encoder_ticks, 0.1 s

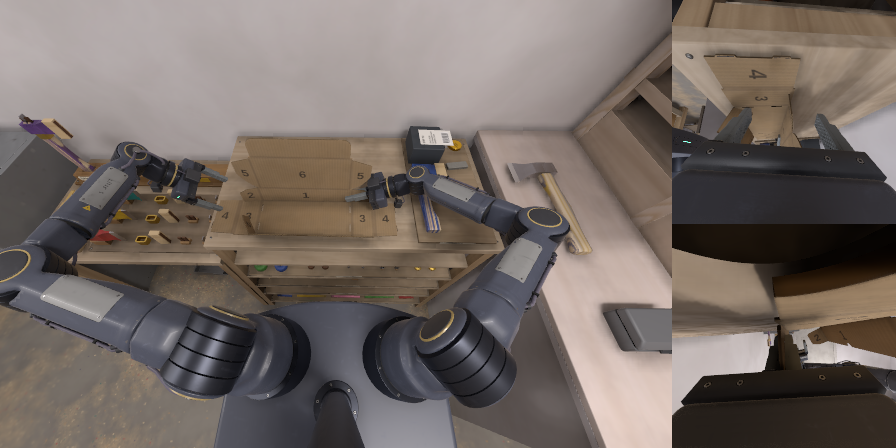R joints 44 82 58 84 -20 46 88, 529 -34 28, 0 92 -40, -100 1 1, 3. L joints 71 64 75 76 140 -76 -97, 500 367 80, 13 -65 -75, 99 3 14, 92. Torso joints 575. Base. Head 1 60. Camera 40 2 692, 50 1 -86, 2 -100 0
2544,2978,2712,2999,1824,2567,3050,3,2854,2779,2897,2911,3645,1184,944,92,575,0,0,2048,2058,2728

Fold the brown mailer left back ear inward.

2544,2977,2711,3001,1821,2563,3049,0,2858,2832,2898,2894,3649,1179,891,92,575,0,0,2048,2058,2728
